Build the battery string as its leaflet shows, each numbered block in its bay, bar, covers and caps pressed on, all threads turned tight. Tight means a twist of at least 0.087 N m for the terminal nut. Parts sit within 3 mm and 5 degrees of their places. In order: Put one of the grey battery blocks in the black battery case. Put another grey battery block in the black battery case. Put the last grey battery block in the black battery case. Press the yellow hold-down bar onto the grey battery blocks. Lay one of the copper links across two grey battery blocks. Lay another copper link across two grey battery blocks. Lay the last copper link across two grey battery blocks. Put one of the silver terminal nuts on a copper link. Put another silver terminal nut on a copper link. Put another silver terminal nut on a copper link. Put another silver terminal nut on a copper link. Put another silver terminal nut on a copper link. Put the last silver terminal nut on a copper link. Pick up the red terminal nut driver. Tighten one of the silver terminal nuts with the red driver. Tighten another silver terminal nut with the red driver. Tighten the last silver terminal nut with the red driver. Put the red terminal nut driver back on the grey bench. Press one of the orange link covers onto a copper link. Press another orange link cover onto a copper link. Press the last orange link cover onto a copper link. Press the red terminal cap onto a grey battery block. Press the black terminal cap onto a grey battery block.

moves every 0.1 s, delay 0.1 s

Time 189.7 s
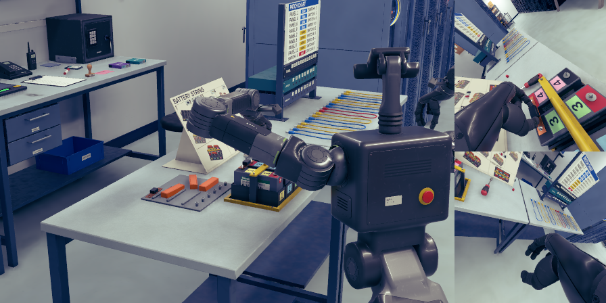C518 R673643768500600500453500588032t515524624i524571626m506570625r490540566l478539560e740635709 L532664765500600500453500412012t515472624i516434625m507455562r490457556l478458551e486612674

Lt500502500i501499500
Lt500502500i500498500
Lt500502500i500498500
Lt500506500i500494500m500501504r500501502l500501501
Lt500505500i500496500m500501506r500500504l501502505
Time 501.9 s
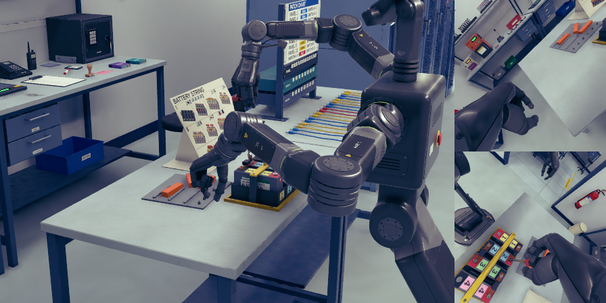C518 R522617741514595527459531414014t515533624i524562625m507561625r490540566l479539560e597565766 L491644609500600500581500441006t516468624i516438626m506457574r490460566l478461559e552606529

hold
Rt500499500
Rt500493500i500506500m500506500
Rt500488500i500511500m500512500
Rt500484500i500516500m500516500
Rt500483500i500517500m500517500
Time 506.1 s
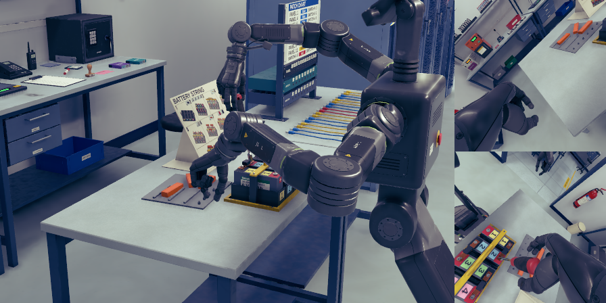C518 R510618742513595527459530414060t515509625i524584625m507584625r490540566l479539560e586569760 L491644609500600500581500441006t516468624i516438626m506457574r490460566l478461559e552606529

Rt500513500i500488500m500488500
Rt500511500i500488500m500488500
Rt500510500i500487500m500488500
Ri500495500m500493500
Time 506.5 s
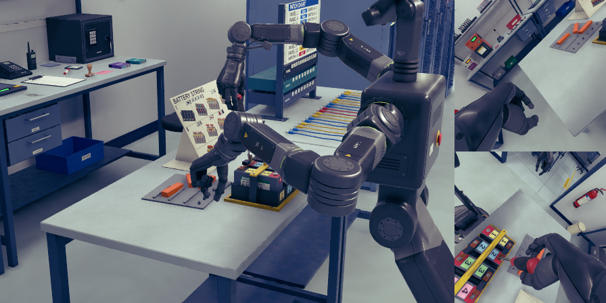C518 R510618742513595527459530414034t515522625i524571626m507571625r490540566l479539560e586569760 L491644609500600500581500441006t516468624i516438626m506457574r490460566l478461559e552606529

Rt501503499i500501499m500500499r500500499l500500499
Rt501507497i499502499m499500498r500500497l500500497
Ri500500499
Rt500509498i500494499m500493498r500500497
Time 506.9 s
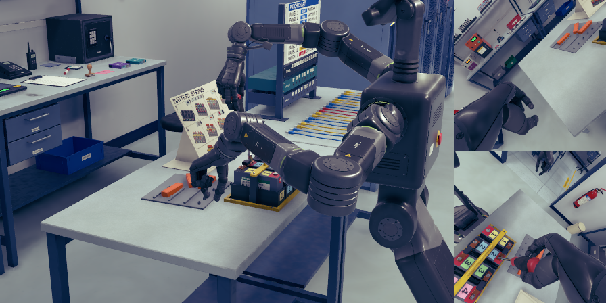C518 R510618742513595527459530414030t515524624i524569625m507570625r490540565l479539558e586569760 L491644609500600500581500441006t516468624i516438626m506457574r490460566l478461559e552606529

Rt500507499i500493499r500500497l501501498
Rt500506500i499494500m500493499r500500497l501501498
Rt500506499i499497500m500495499r500500497l501501498
R503499501r500501498l500501498
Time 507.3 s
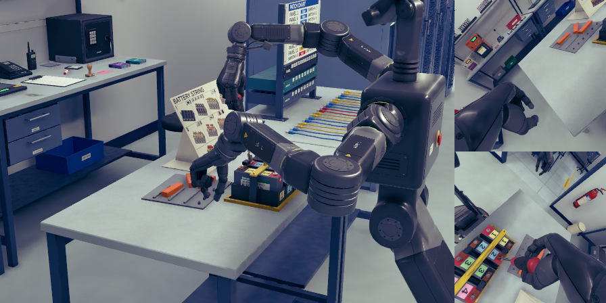C518 R510619742513595527459530414028t515524624i524566625m507568625r490540561l479540555e586569760 L491644609500600500581500441006t516468624i516438626m506457574r490460566l478461559e552606529

R507498500m500496499
R510498500e508493503
R511498500e507493503
R511498500
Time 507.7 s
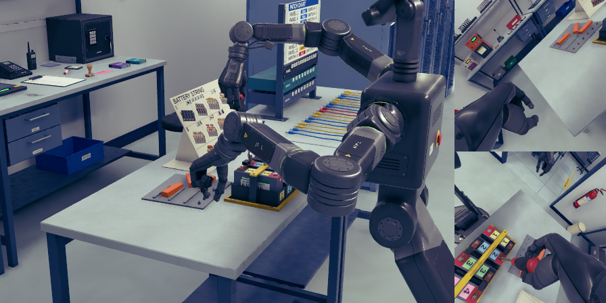C518 R511618742513595527459530414029t515523624i524566626m506568625r491541559l479541554e588568761 L491644609500600500581500441006t516468624i516438626m506457574r490460566l478461559e552606529

R511498500
R511498500
R510498500501499500500
R510498500t499508498
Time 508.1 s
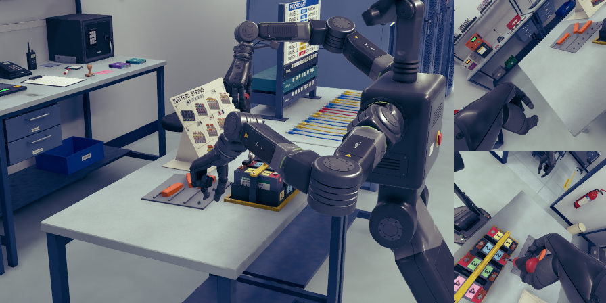C518 R515618741513595527459530414029t515523625i524566626m506568625r491541559l479541554e592566763 L491644609500600500581500441006t516468624i516438626m506457574r490460566l478461559e552606529

R511498500r499501500
R511498499t499510498r499501499
R511498500i500497499l500500499
R509498500m500495499r500501499
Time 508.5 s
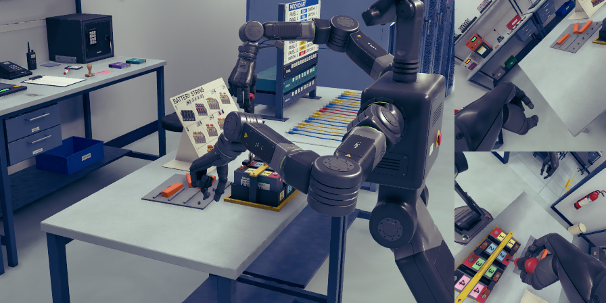C518 R519617741513595528459530414029t515523625i524566626m506568625r490541559l479541554e595566765 L491644609500600500581500441006t516468624i516438626m506457574r490460566l478461559e552606529

Rr500501499
R502498501t499510498
hold
hold
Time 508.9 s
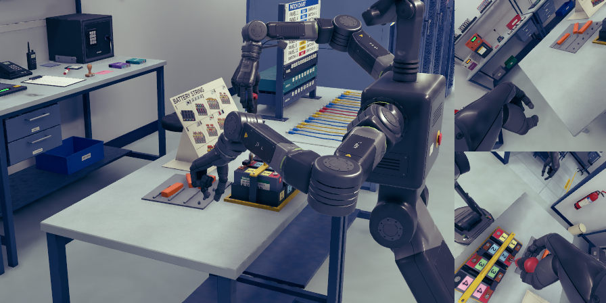C518 R521617741513595528459530414029t515523625i524566625m506568625r490542558l478541553e597566766 L491644609500600500581500441006t516468624i516438626m506457574r490460566l478461559e552606529

hold
hold
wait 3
R502499501501506499500t499514497i499496499m500493498
R501499501501514499500t501524493i498491497m500488496
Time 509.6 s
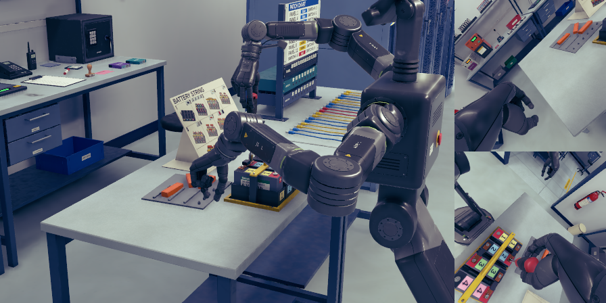C518 R521617741513595527459530414029t515523625i524566625m506569625r490542558l478541553e597566766 L491644609500600500581500441006t516468624i516438626m506457574r490460566l478461559e552606529

R500498502501529500500t503536487i498485496m499482494e508488498
R500499503501542500500t503537486i498484495m499481493r500500499l500500499
R500499503500549499500t504537485m499480492l500501499e513478494
R500499504500552499500m499479492r500501498e510480493
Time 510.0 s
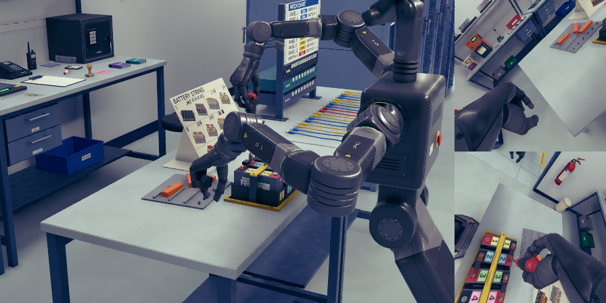C518 R521617741524595518425530442027t510525624i524563625m507570625r490542558l478541552e601562766 L491644609500600500581500441006t516468624i516438626m506457574r490460566l478461559e552606529

R500499505501553499500t511537486e507484493
R501499505501552499500e504491495
R502499505501552498500t515536485i497487495m498478491l500500499e500493494
R502499505501552498500e496493493
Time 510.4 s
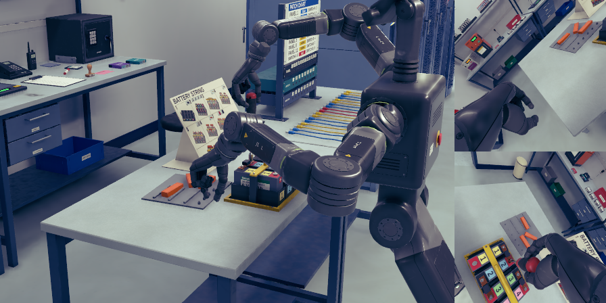C518 R520617741529595496405530507026t507526624i524563625m508570625r490543556l478542551e605556764 L491644609500600500581500441006t516468624i516438626m506457574r490460566l478461559e552606529

R503499504501553498500e492492490
R504499503500552498500t516536485m497477491e490494490
R504499503500552498500e488494487
R505499503500552498500t519536485e485496487
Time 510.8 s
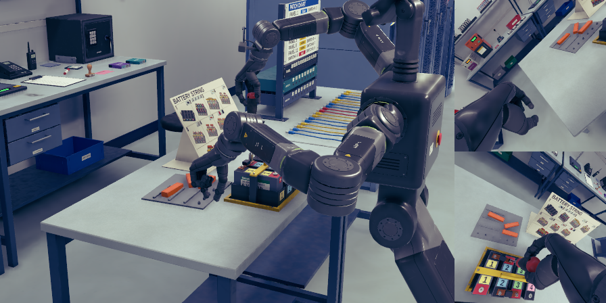C518 R520617742519595477435530570026t506526624i524563625m507571625r490543556l478542551e603554762 L491644609500600500581500441006t516468624i516438626m506457574r490460566l478461559e552606529

R505499502499553498500e483498487
R505499502499550498500t521536485i497486495e484497487
R504499501499533498500e488497489
hold
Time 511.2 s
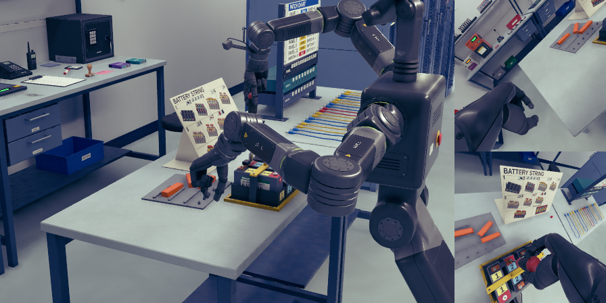C518 R521617743500595470495530595025t507527624i525563625m506570625r490543556l478542551e598552757 L491644609500600500581500441006t516468624i516438626m506457574r490460566l478461559e552606529

Rt522536485i496485495
hold
Rt523536484i496485494
R502499500499502499500
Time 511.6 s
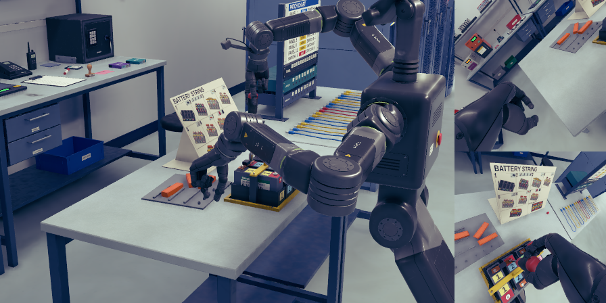C518 R521617743500595470499530595026t509526624i525564625m505570625r490543556l478542551e597552756 L491644609500600500581500441006t516468624i516438626m506457574r490460566l478461559e552606529

hold
hold
R502499501t514528490i497487496m500483494
Rt506510498i499496499m500494498
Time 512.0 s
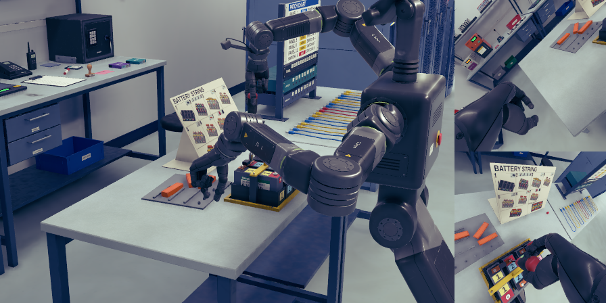C518 R521617743500595470499530595026t511526624i525564625m505570625r490543556l478542551e597552756 L491644609500600500581500441006t516468624i516438626m506457574r490460566l478461559e552606529

Rt500499500i500501500m500501500
R502499501499501499500t501499500
R501499501499499500500t502498500i500502500m500502500
R500499500499498500500t502498500i500503500m500502500
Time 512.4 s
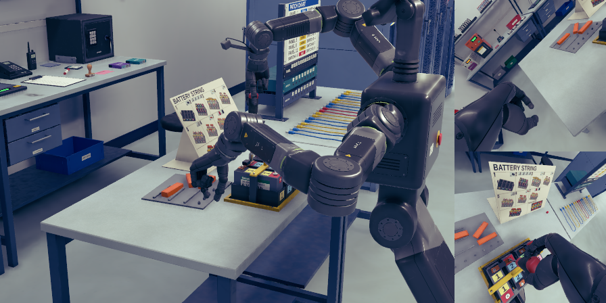C518 R521617743500595470499530595030t509524624i525566625m505572626r490543556l478542551e597552756 L491644609500600500581500441006t516468624i516438626m506457574r490460566l478461559e552606529

R501500500499497500500t502494500i500506500m500505500r500499501l500499501
R501500501500494500500t503492500i499510500m500509500r500500503
R500499501500489500500t503495500i499508500m501506499r500499505l501498505
R500499500500482500500i499504500m501501499r500497505l501499503
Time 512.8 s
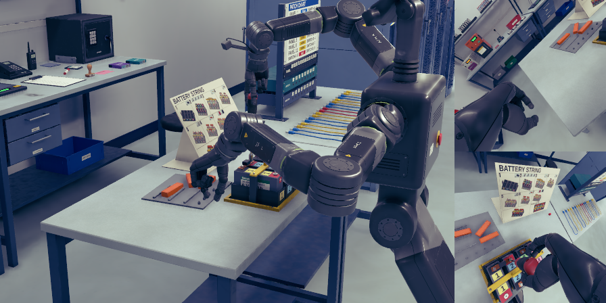C518 R521617743502595469492531595044t513517624i525574625m505579626r490543558l478541552e597552757 L491644609500600500581500441006t516468624i516438626m506457574r490460566l478461559e552606529

R499499499500466500500t502500500i499501500m501497500r500498506l501499506e508506511
R498499499500449500500
R498499498500441500500l501499504e512514518
R499499498500440501500r500500502l500500502
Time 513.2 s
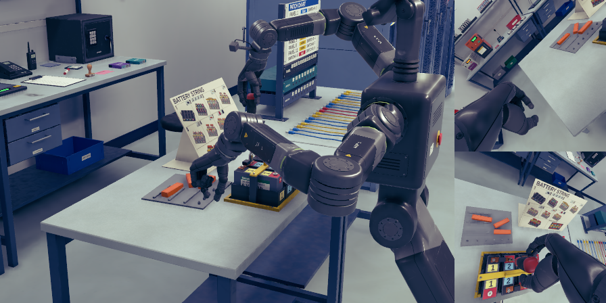C518 R521617742519595475443531576045t515517624i524576625m506577625r490541564l479539558e600555761 L491644609500600500581500441006t516468624i516438626m506457574r490460566l478461559e552606529

R500498496500439501500
R501499496500440500500e502521514
R502499497500440500500e498519510
R502499498500439501500
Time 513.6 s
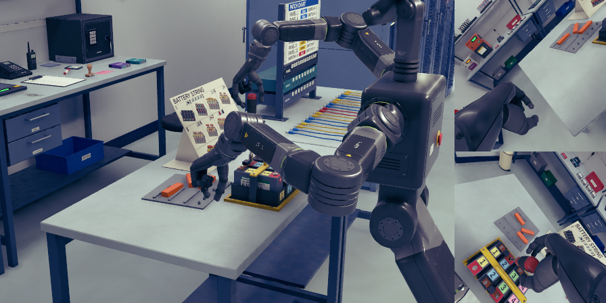C518 R521617741531595499405532505045t515517624i524576625m506577625r490540566l478539559e603564768 L491644609500600500581500441006t516468624i516438626m506457574r490460566l478461559e552606529

R503500498500439501500
R504500499500440500500e486517500
R504499499500439500500e482512495
R504499499500443500500e482510493
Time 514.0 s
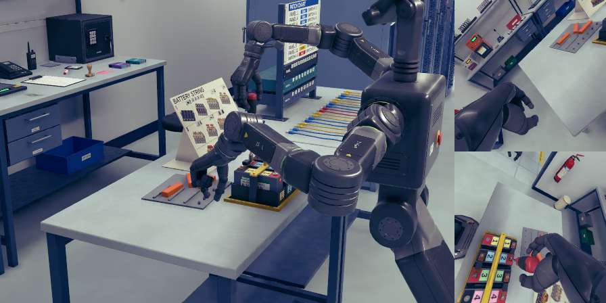C518 R521617741521595523435531430045t515517624i524576625m506577625r490540566l478539560e599572770 L491644609500600500581500441006t516468624i516438626m506457574r490460566l478461559e552606529

R503500499500463500500
R502499500500486500500
hold
hold
